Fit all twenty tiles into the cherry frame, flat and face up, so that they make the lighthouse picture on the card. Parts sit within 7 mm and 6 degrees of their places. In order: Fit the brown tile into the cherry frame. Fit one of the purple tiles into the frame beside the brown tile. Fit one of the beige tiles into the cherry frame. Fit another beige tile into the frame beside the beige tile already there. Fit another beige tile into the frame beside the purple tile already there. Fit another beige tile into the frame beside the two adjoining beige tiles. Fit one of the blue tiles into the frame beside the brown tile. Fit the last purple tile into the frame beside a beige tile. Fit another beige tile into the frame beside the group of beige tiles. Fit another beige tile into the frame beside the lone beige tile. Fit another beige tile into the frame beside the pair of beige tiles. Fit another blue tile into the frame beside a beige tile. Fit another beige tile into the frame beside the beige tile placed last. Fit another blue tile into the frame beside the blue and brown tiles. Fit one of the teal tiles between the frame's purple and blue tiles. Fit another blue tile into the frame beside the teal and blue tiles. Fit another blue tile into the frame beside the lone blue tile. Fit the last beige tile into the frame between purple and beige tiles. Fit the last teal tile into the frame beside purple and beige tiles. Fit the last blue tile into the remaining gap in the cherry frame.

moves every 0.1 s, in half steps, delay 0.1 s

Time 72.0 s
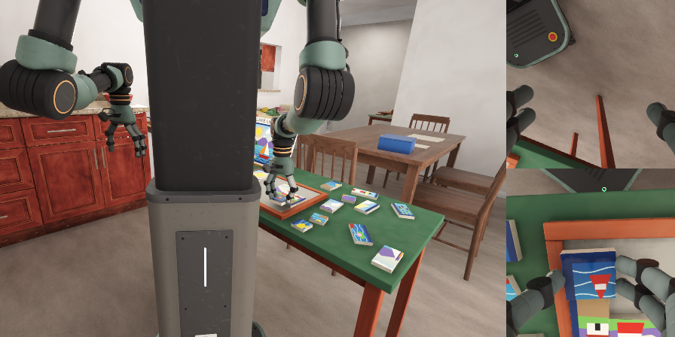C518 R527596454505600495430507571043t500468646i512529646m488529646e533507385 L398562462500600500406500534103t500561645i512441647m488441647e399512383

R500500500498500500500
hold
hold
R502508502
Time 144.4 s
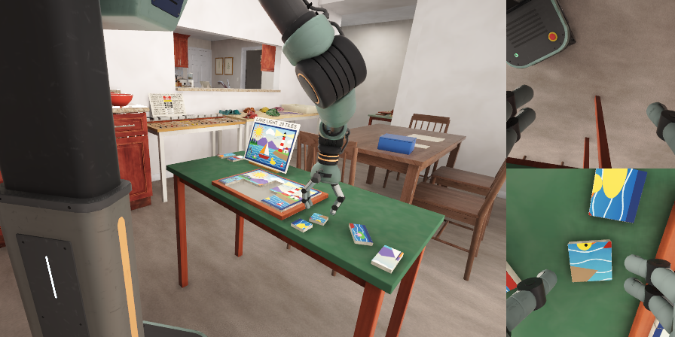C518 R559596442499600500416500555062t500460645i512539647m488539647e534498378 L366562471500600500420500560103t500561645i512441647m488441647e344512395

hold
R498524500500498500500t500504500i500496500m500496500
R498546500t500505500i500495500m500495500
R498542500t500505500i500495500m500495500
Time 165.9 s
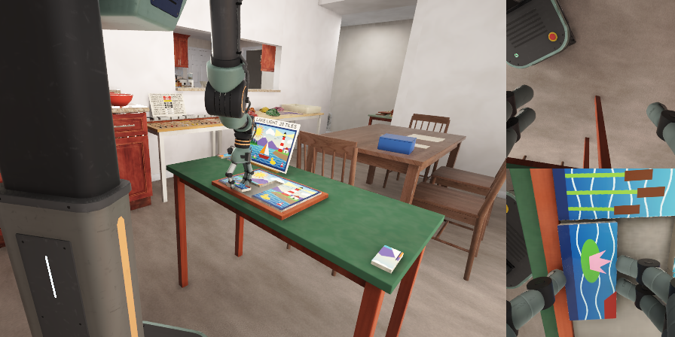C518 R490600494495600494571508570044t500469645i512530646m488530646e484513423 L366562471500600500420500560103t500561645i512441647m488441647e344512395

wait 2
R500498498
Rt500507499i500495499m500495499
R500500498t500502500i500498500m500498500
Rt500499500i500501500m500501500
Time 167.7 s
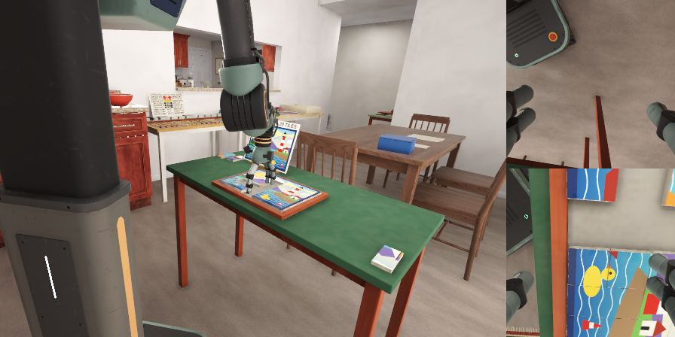C518 R516592468500600500559500581105t500438646i512560647m488560647e504515390 L366562471500600500420500560103t500561645i512441647m488441647e344512395

R597500406500476500500
R597498404500476500500
R595498405500478500500
R597500404500480500500
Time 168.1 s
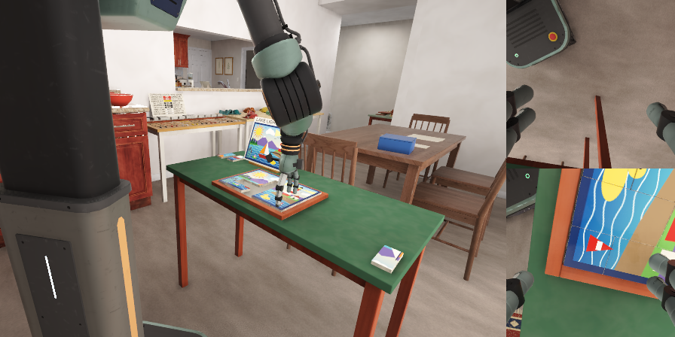C518 R537592448500600500543500590105t500438646i512561647m488561647e526502373 L366562471500600500420500560103t500561645i512441647m488441647e344512395

R595500407500484500500
R595498405500488500500
R595498405500496500500
R597498406500504500500
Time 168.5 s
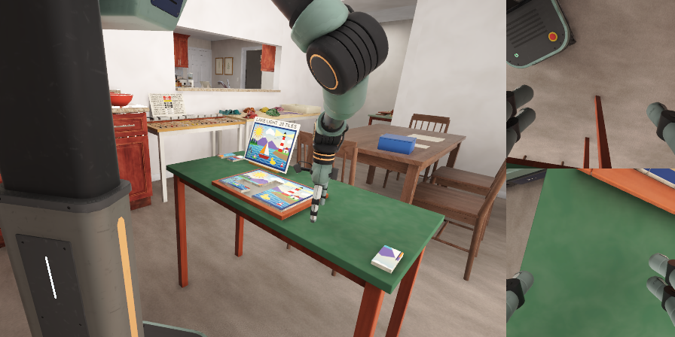C518 R555592430500600500534500594105t500438646i512561647m488561647e538489367 L366562471500600500420500560103t500561645i512441647m488441647e344512395

R593498407500514500500
R595498405500526500500
R595506405500538500500
R592512409498546500500
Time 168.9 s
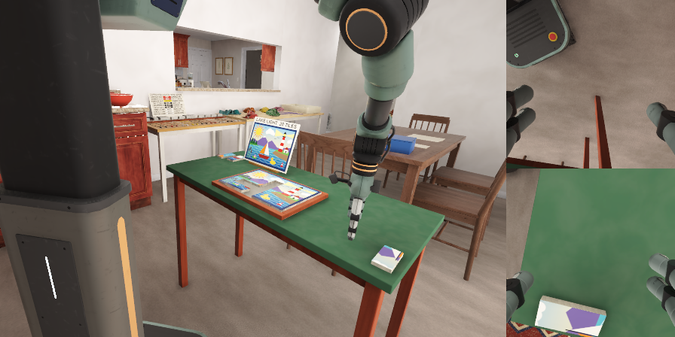C518 R579592407499600500546500589105t500438646i512561647m488561647e548474365 L366562471500600500420500560103t500561645i512441647m488441647e344512395

R567514432500542498500
R538512459500530498500
R514506482
R502500496498504500500
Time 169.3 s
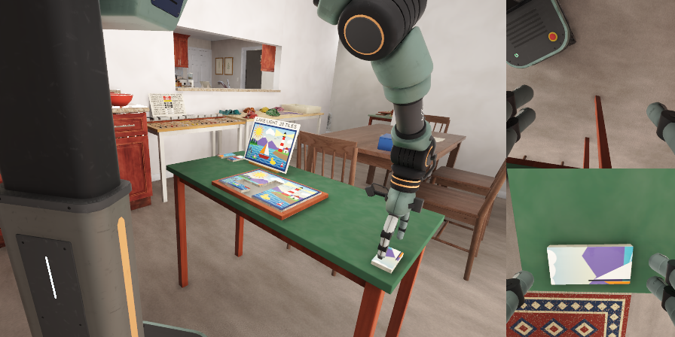C518 R592595394500600500568500573105t500438646i512561647m488561647e547478366 L366562471500600500420500560103t500561645i512441647m488441647e344512395

hold
hold
hold
hold
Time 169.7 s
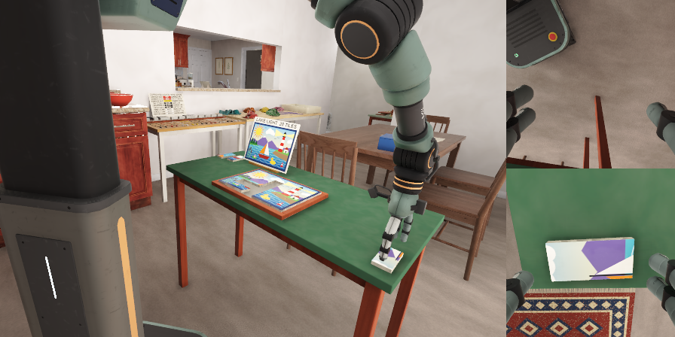C518 R592596394500600500569501573105t500438646i512561647m488561647e546478367 L366562471500600500420500560103t500561645i512441647m488441647e344512395

R496496499
hold
hold
hold
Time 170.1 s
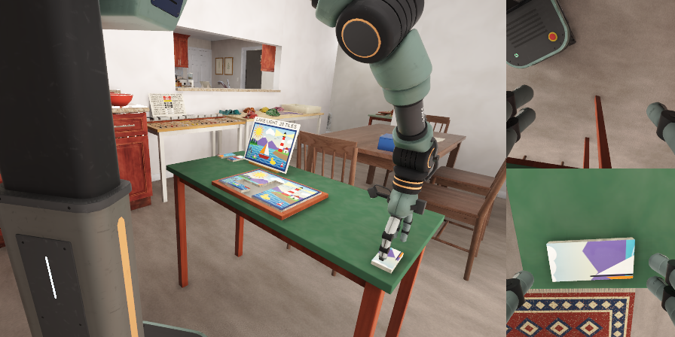C518 R592595394500600500569500573105t500438646i512561647m488561647e547478366 L366562471500600500420500560103t500561645i512441647m488441647e344512395

R498522502502500498500t500506500i500496500m500496500
R496546501
R496542501i500496500m500496500
R498526502i500495500m500496500
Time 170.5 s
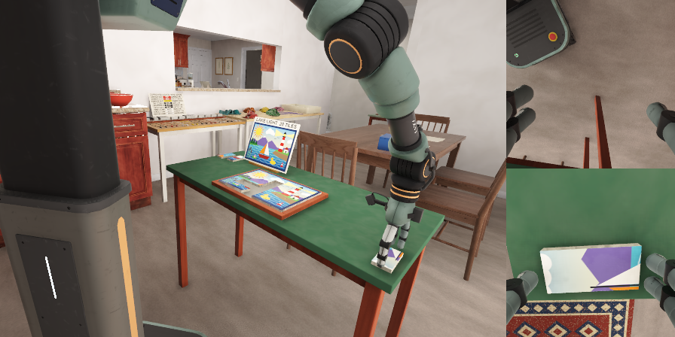C518 R592602394500600501569499573097t500443646i512557647m488557647e542486370 L366562471500600500420500560103t500561645i512441647m488441647e344512395

R498512500m500496500
Rt500496500i500500499m500500499
Rt500501500i500499500m500499500
Rt500505501i500496501m500496501
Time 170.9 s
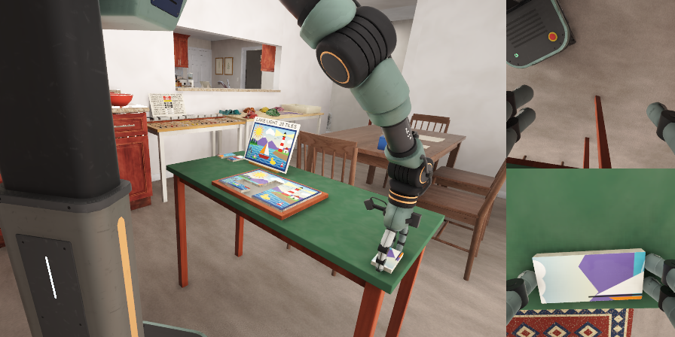C518 R592604395500600500569500573096t500442646i512555646m488556646e541488372 L366562471500600500420500560103t500561645i512441647m488441647e344512395

Rt500509501i500493501m500493501
hold
Rt500509500i500492500m500492500
R498498500
R500484500t500510500i500492500
R498468502500496500500
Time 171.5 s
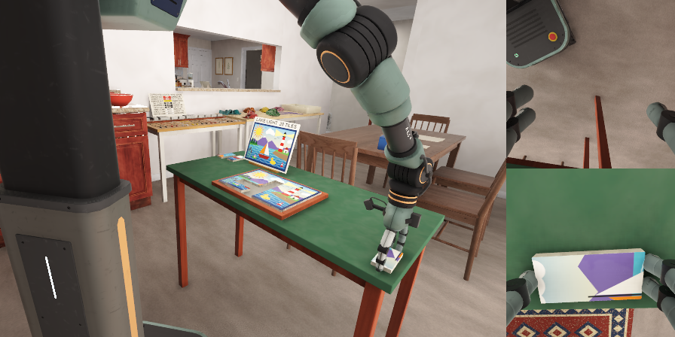C518 R592603394500600500569499573093t500444646i512553646m488554646e542487371 L366562471500600500420500560103t500561645i512441647m488441647e344512395

R490456513500474500500
R480452528500448500500
R463456550500422500500
R451466564500408502500
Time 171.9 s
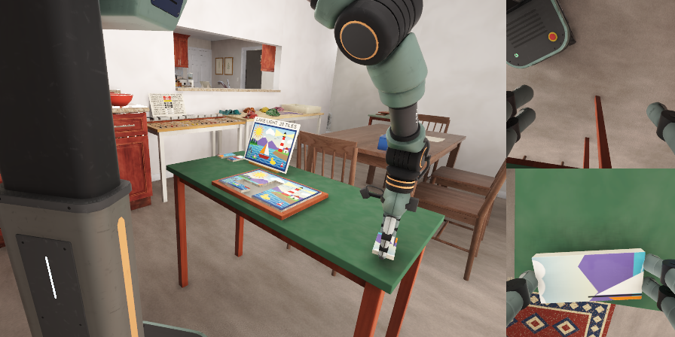C518 R588594401501600500538499592092t500444646i512554646m488554646e547477366 L366562471500600500420500560103t500561645i512441647m488441647e344512395

R448478574500408502500
R446490578500412500500
R446496576500420500500
R446498572500426500500
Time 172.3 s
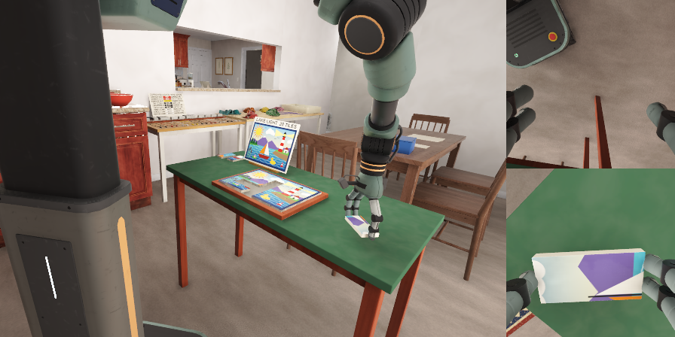C518 R577592417500600500474500596092t500444646i512554646m488554646e547479367 L366562471500600500420500560103t500561645i512441647m488441647e344512395

R448498574500430500500
R446498576500432500500
R446496574500438500500
R448496572502442500500
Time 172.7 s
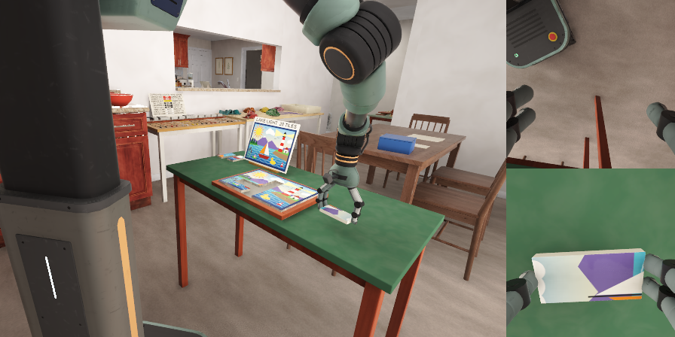C518 R565592433500600500430500571092t500444646i512554646m488554646e541489372 L366562471500600500420500560103t500561645i512441647m488441647e344512395

R448498576502442500500
R446498574500444500500
R446496574500446500500
R448496572500448500500
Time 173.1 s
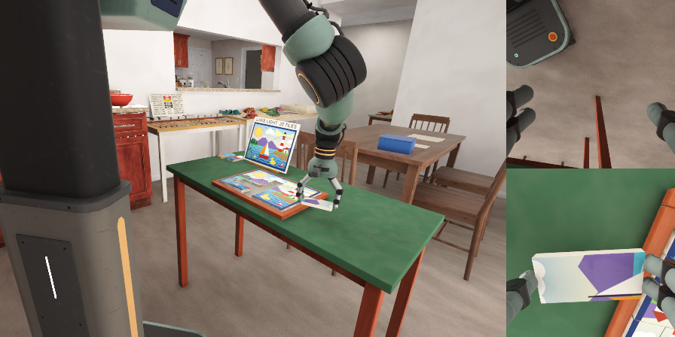C518 R554592449500600500407500536092t500444646i512554646m488554646e532500380 L366562471500600500420500560103t500561645i512441647m488441647e344512395

R446498574500448500500
R446498572500452498500
R448498574500452498500
R448498572500450500500
